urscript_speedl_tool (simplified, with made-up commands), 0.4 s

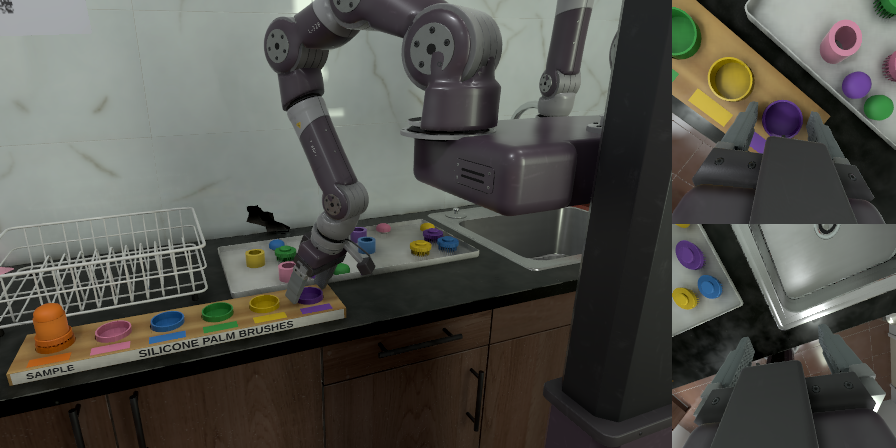R 471 251 1042, -2 99 13, 99 0 14, 94. L -66 408 829, -35 89 30, 65 0 76, 71. Base. Camera 451, -1 31 95, 100 2 0

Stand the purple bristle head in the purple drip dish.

right: speedl(in_tool([0.000, 0.000, 0.000, 0.00, 0.00, 0.00]), a=5)
right: rq_move(0)
left: speedl(in_tool([0.009, 0.009, -0.021, -0.01, 0.00, 0.02]), a=5)
left: rq_move(62)
set_base([0.000, 0.000, 0.000])
